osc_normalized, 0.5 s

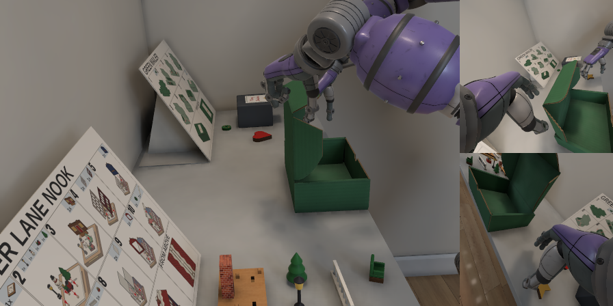R 488 -286 850, 2 2 -100, 84 54 3, 76, tips 15 1 125, 24 92 126, 6 92 125, -10 40 66. L 602 81 1014, -7 -31 -95, -66 72 -19, 62, tips 15 -8 124, 24 -85 125, 7 -85 125, -10 -40 67. Base. Camera 707 864 1273, 2 -92 -40, -100 1 -7

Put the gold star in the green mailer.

[0.094, -0.236, -0.096, -0.005, 0.004, -0.118, -0.58, 0.000, 0.000, 0.000, 0.000, 0.000, 0.000, 0.000, 0.000, 0.000, 0.000, 0.000, 0.000, 0.000, 0.000, 0.000, 0.000, 0.000, 0.000, -0.29, 0.000, 0.000, 0.000, 0.000, 0.000, 0.000, 0.000, 0.000, 0.000, 0.000, 0.000, 0.000, 0.000, 0.000, 0.000]
